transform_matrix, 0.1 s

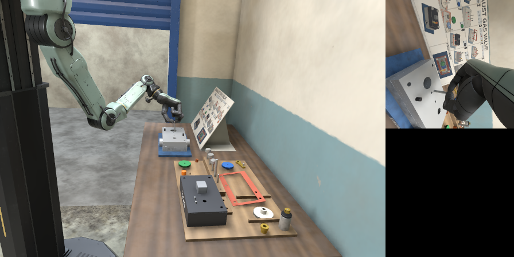R 377 474 920, 36 -51 -78, 85 52 5, 0, tips 23 46 129, 25 65 131, 8 52 81, -14 50 72. Base. Camera 748 -782 1343, -20 92 -32, 97 23 7
matrix: -0.383 0.852 0.356 0.377 0.684 0.521 -0.511 0.474 -0.621 0.048 -0.782 0.920; gripper: 0.000; thumb: 0.023 0.046 0.129; index: 0.025 0.065 0.131; middle: 0.008 0.052 0.081; ring: -0.014 0.050 0.072
base: 0.000 0.000 0.000

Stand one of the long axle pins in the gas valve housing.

matrix: -0.383 0.852 0.357 0.372 0.684 0.521 -0.511 0.471 -0.622 0.048 -0.782 0.918; thumb: 0.023 0.049 0.127; index: 0.025 0.063 0.130; middle: 0.008 0.053 0.080
